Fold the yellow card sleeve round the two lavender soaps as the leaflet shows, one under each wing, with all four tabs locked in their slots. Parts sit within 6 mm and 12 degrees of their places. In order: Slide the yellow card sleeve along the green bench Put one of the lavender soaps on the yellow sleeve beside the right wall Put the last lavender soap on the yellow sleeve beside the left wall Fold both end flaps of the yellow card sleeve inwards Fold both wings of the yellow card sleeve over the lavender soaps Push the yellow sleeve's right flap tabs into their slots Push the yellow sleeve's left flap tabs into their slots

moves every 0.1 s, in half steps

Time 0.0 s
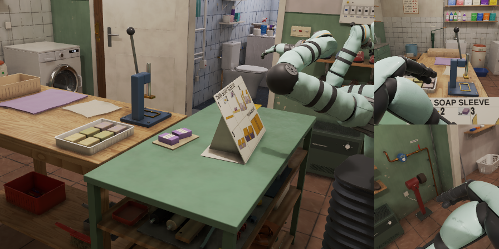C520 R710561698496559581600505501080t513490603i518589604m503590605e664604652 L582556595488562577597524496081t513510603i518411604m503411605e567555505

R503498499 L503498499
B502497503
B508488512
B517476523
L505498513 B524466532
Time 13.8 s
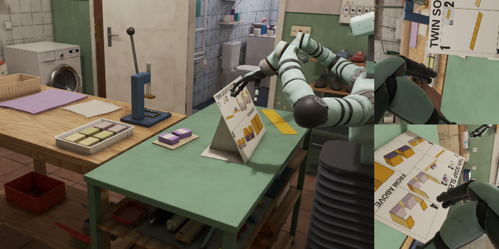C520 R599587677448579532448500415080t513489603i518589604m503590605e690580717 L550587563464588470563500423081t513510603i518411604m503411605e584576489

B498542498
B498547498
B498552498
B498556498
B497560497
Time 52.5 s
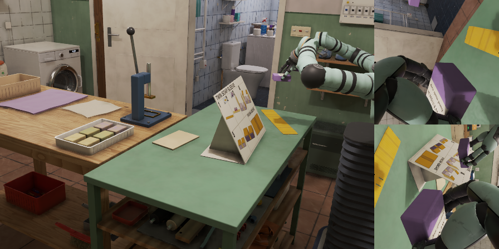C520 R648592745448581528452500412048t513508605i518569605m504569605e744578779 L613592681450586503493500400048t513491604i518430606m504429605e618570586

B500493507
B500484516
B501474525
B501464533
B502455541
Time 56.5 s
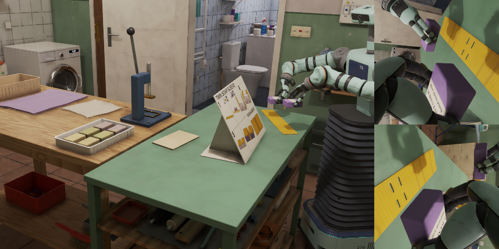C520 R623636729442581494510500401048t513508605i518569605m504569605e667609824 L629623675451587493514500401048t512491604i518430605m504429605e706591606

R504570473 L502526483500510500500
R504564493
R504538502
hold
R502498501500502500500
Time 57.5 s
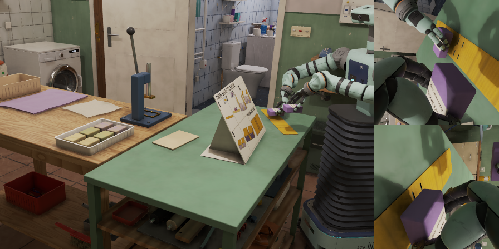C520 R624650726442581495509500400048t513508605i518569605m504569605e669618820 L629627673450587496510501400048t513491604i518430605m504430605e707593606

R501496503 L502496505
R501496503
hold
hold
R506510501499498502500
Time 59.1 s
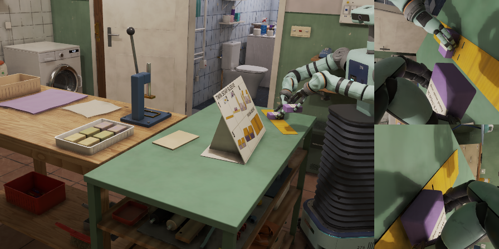C520 R624655726440580494511500401051t512507605i518570605m504570605e671620820 L629627673450587496510500400048t513491604i518430605m504430605e707593606

Rt500499500i500502500m500502500
Rt500499500i500502500m500502500
Rt500495500i500505500m500506500
Rt500493500i500507500m500507500
Rt500495500
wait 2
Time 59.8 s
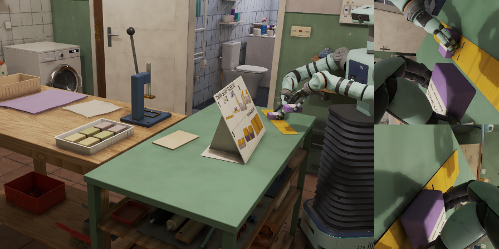C520 R624655726440580494511500401066t513500605i518578605m504579605e671620820 L629627673450587496510500400048t513491604i518430605m504430605e707593606

Rt501501500
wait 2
R503462504
R498430508497498496500
R488426530496498485500e484444523
R478434554494498472500e491438536 L501498507
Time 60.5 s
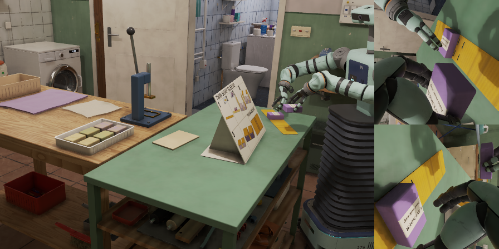C520 R622643730447584492512498401065t513500605i518579605m504579605e668613823 L629627673450587496510501400048t513491604i518430605m504430605e707593606

R468446574490496462500e498440541 L497508537
R460454585489496454500e502452532 L496518567
R457458588490496453500 L494522580
R459458587487496454500 L494522580
R462460586487496454500 L497526579
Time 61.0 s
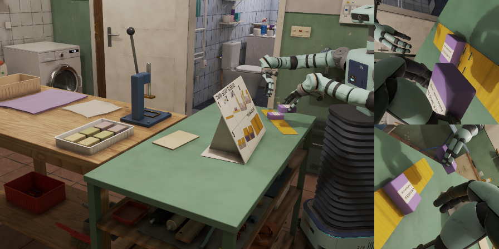C520 R613631753486597480511482402065t513500605i518579605m504579605e669600831 L627634692451587495510500400048t513491604i518430605m504430605e697599614

R463462580490496457500 L498526577
R478476549493498474500 L497534565
L498544550
L502554528
R503496499 L505556509
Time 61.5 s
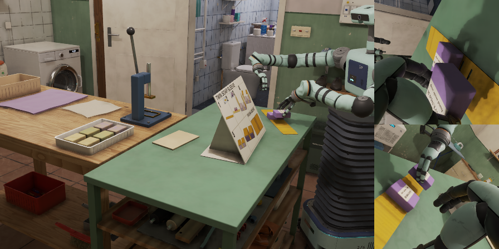C520 R609628761502597475510475404065t513500605i518579605m504579605e667597829 L626647705451587495510500400048t513491604i518430605m504430605e689609624

L504534500
R503496499
hold
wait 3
R504496497 L502498496
hold
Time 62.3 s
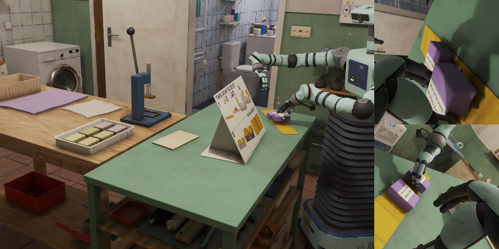C520 R609628761502597476509476403065t513500605i518579605m504579605e667597829 L626650705450587495510500400048t513491604i518430605m504430605e690612625

hold
R504498500
hold
hold
R503496499 L501508498
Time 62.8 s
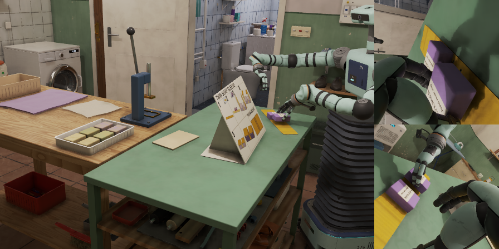C520 R610628761502597476509476403065t513500605i518579605m504579605e667597829 L626650705450587495510500400048t513491604i518430605m504430605e690612625

L500520500500502500500
L500520500
L503512499
L503504499
hold
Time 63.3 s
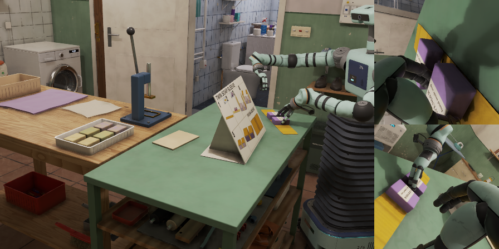C520 R610628761502597476509476403065t513500605i518579605m504579605e667597829 L625655705450587496509500400048t513491604i518430605m504430605e691614625

L504496502
hold
Lt501483498i500511499m500506499
Lt500494500i500504500m500502500
Lt500501500i500499500m500499500
Lt500501500i500498500
Lt500501500i500498500m500498500
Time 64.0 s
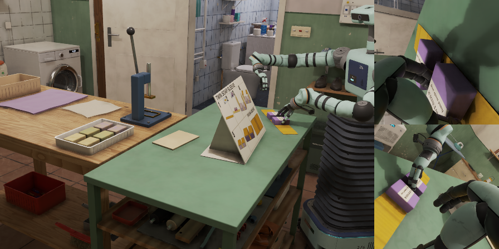C520 R610628761502597476509476403065t513500605i518579605m504579605e667597829 L625655705450587496509500400053t513494605i518428605m504428606e691614625

Lt500502500i500498500m500497500
Lt500506500i500495500m500494500
Lt500507500i500493500m500493500
Li500495500m500496500
Lt500502500i500498500
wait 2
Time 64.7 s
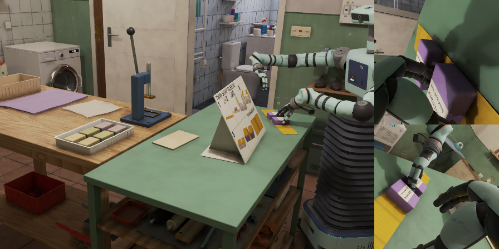C520 R610628761502597476509476403065t513500605i518579605m504579605e667597829 L625655705450587496509500400067t513501605i518421606m504421606e691614625

L503452499
L503412499
L503436499
hold
hold
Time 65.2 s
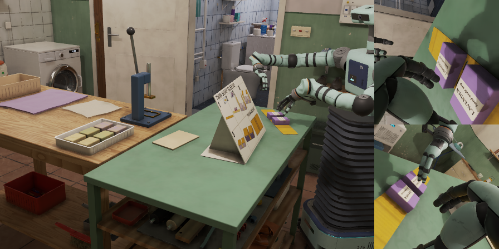C520 R610628761502597476509476403065t513500605i518579605m504579605e667597829 L625643705450587496509500400067t513500605i518421606m504421606e689607624

hold
hold
Lt500501500i499498500m500505499
Lt500504500i498495500m500520493
Lt500507499i496492499m501537475
Lt500508498i496493498m501534462
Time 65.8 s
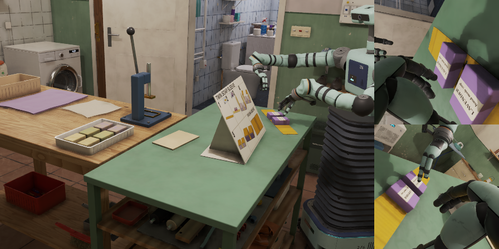C520 R610628761502597476509476403065t513500605i518579605m504579605e667597829 L625643705450587496509500400060t513505604i515414605m503452589e689607624

Lt500506499m502519467
hold
Li499498500m500501493
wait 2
Rt500499500m500499500
Rt500497500i499503500m500489498
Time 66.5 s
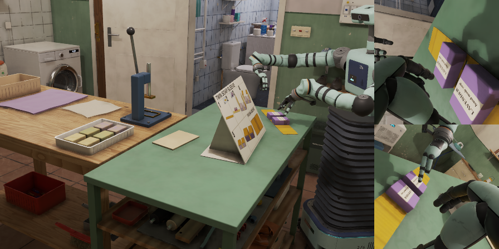C520 R610628761502597476509476403066t513500605i518579605m504578605e667597829 L625643705450587496509500400061t513510603i513411604m505463562e689607624

Rt500494500i497507500m500470486
Rt500491499i496508499m501464469
Rt500493498i496506498m502472465
Rm501488475
hold
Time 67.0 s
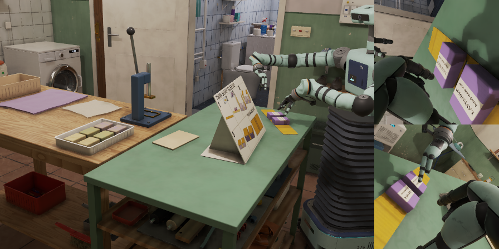C520 R610628761502597476509476403059t513490603i513586605m505538569e667597829 L625643705450587496509500400061t513510603i513411604m505463562e689607624

Rm500499494
Rt502499501
R503498499t500503501i500499500 L503496499t500499501i500506502
R510514498t500507501i500494498m500500499 L503498475505502489500t500493501i500512497
R517536497t499510497i500489491 L504500446513502478500t500490499i500516491e521492475
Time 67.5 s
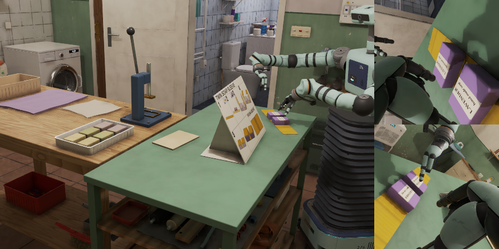C520 R610629761502597476509476403053t513493604i513582606m505537563e667598830 L626643703453588497508501400056t513509604i513418605m505463562e690606622

R521546497t500513491i500491489 L506500434516502472500t500488494i500513487
R521546497t499512487i500492488 L507500432517504470500i500504493
R521546499t500509495i500499500m500500499 L505502431517504470500i500502495
R521548499t499499499i499501499 L505502431517504470500t497502492
R521548499t500502497i500499497 L505506431518504469500
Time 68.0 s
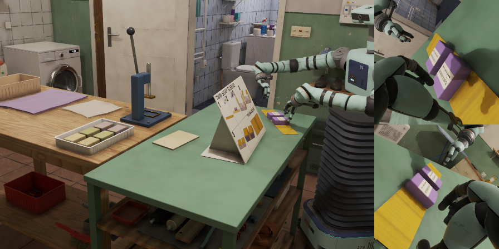C520 R615643760502597476509476403033t513509595i513571596m505537562e671606832 L627644684480597513508515401032t514492604i513431592m505463562e697605616

R521546497t500505499i501493497m500500499 L507512432517502470500t499501489
R521546497t500498499i500500499m500500501 L506536443513502478500t499498493
R521546499t500500498i500501500m500500501 L506564456509502487500t500497496
R514536498t500505498i500496498m500500499 L505558476504500493500t500498501i500504500
R507524499t500499499i500501499m501500500 L504534493t500501501i500501500
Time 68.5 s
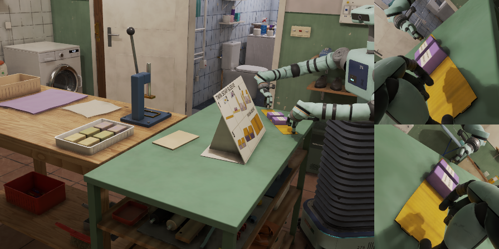C520 R620656759502597476509476403029t513511592i513568592m505537562e675613832 L629656671498597525510525404031t513491592i513432591m505463562e698611617

R504516502t500501500i500499500 L503516499t500499498
R502508501t500498499i500502500m500500501 L502508501i500498500
R502502501 L502504501i500499500
Rt499499499
L501500503
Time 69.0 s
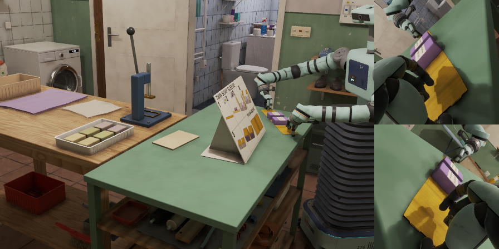C520 R620659760502597476509476403029t512511591i513568592m505537563e675615832 L629659670498597524510524403030t513490591i513432591m505463562e698612617

Rt500499500
hold
R502498496 L501498507
R501496489t501498500 L498498513
R501496489 L498498513
R502498492 L501498507
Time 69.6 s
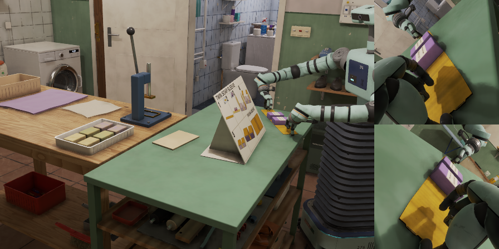C520 R620659758502597476509476403031t513509591i513568592m505537563e674615831 L628659672498597524510524403030t513490591i513432591m505463562e698612618

Rt500501500 L503496504t500501500
R504496497
R504494497501500498500 L502494501
R503492499504500500500 L501492503496500500500
R502492496513500502500e487480498 L503492504487500498500
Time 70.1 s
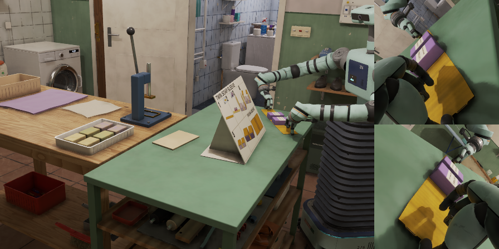C520 R620658757502598479509479403030t513509591i513568592m505537563e674614831 L628658673498598521510521403031t513491591i513432591m505463562e697612618

R503492495521500503500t499501499e481470493 L502492505479500498500
R503494495528500503500 L501494507474502498500
R504494493530500503500 L502494510472502497500t500499499
R504492493t499501499 L501492507t500498499
R503486495496500500500 L501486507502500501500
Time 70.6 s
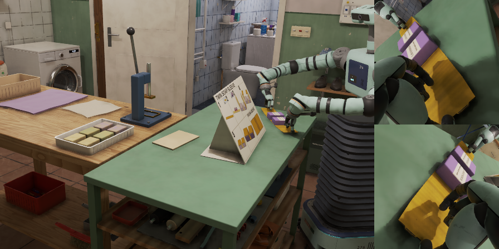C520 R620657757500600497510497400031t513509591i513568592m505537563e669607829 L628657673500600503509503400032t514492591i513432591m505463562e694606619

R503482495481500497500t499502499 L501482507517500502500
R504482493475500497500t499503499 L503480508528500503500t499497499
R504484493477500497500 L503484508523500503500t499496499
R503488495483500498500 L502490505514500503500
R501500507t500504498 L502502492509500500500t499497499
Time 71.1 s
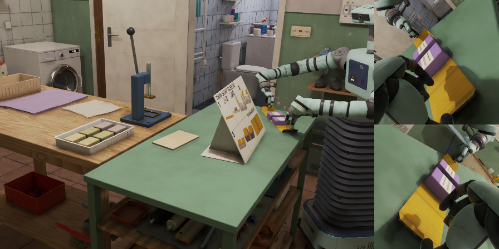C520 R620653756502598480509480402029t512511591i513568592m505537563e672610831 L628654674498598520509520402030t513490591i513432591m505463562e696609617

R499510524 L504510478
R500508522t500501499 L503508481
Rt500498500 L504500493t500501500
Lt500502500
Rt501497501
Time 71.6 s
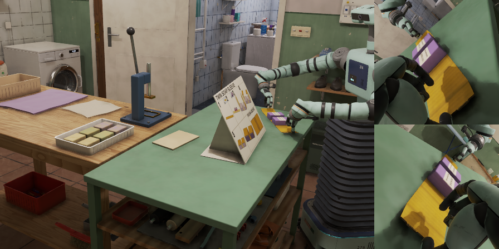C520 R620655759502598479509479403028t512511590i513568592m505537563e674611832 L629655671498598521509521403029t512489590i513432591m505463562e698610617

R502498501t501500501i500498500 L503498499t501499500i500502500
R500506504508500502500t501505500i501495500 L503506490493500501500t501495500i500505500
R501516507517500502500 L504516482483500498500
R502518505519500503500t500505500i500495500 L506518487479500497500t501496500i501505500
R503512499519498503500i500495500 L504514497480500499500i501505500
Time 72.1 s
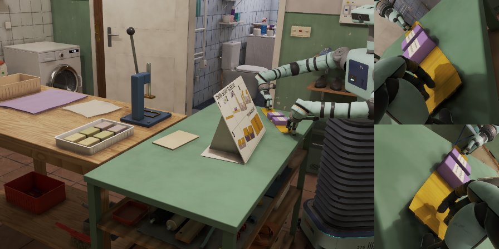C520 R620659760501600491509491401021t513516591i514562592m505537563e672610831 L629659668500600509510509401021t514484590i514437591m505463562e697609617

R504506493515500501500 L501506507487500500500t500498500e486488506
R504498488508500502500 L500498513491500500500i500502500
R505496485513500502500t501502500 L500496518487500498500t500498500
R504494482521500503500t500499499i500498499 L501494521479500498500t500500499i500503500
R504494478525500503500t500504498i501494497m500500498 L500492522474500498500t500496499i501506498m500500498
